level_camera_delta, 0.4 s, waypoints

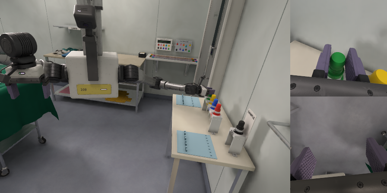R -395 280 549, 0 100 0, -98 0 -19, 94. L 538 469 1157, 98 9 19, 19 0 -98, 29. Base. Camera 1464, 3 43 90, 100 -7 0

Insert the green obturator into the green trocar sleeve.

L500500500500500501515
